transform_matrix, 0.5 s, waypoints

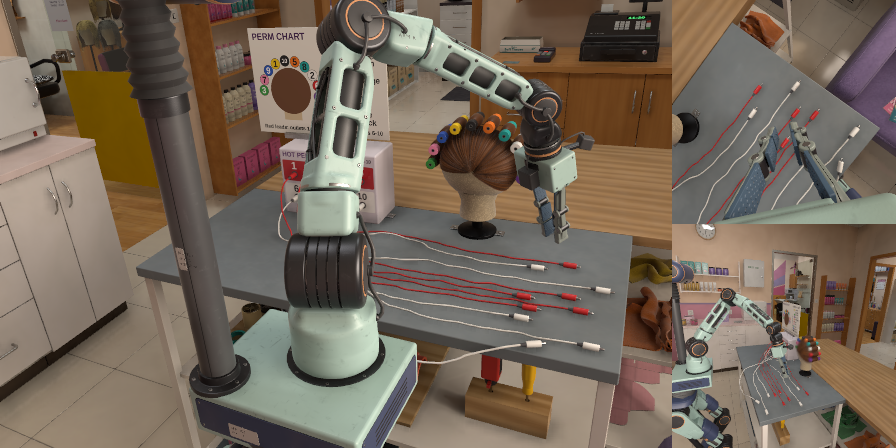R 517 -240 164, 25 -14 -96, -60 -80 -4, 22. Base. Camera -581 -360 702, 79 44 -43, 45 -89 -8
matrix: 0.761 -0.600 0.246 0.517 -0.584 -0.799 -0.142 -0.240 0.281 -0.036 -0.959 0.164; gripper: 0.022
base: 0.000 0.000 0.000

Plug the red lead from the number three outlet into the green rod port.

matrix: 0.317 -0.945 0.086 0.493 -0.927 -0.328 -0.185 -0.285 0.202 -0.021 -0.979 0.107
